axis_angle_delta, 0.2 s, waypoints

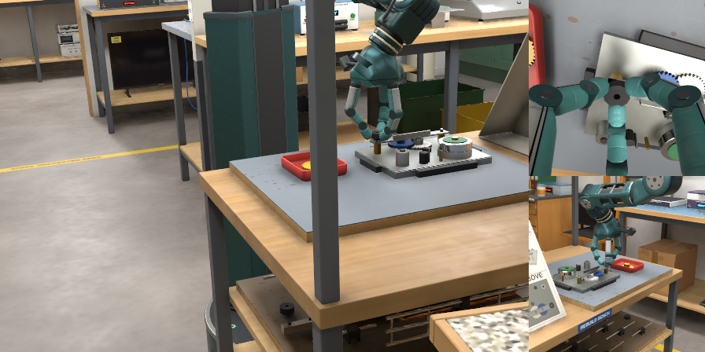R 395 -258 75, 0 0 -100, 74 68 0, 19, tips 0 -18 152, 15 9 152, -15 9 152. Base. Camera 1034 -1367 411, -61 73 -31, 78 63 -5

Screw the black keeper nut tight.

position: 0.1 0.0 0.1; rotation: 0.00 0.00 -1.00 26.8; gripper: 0.4; thumb: 0.0 2.5 -1.4; index: -3.1 -1.8 -2.3; middle: 3.1 -1.8 -2.3
base: 0.0 0.0 0.0
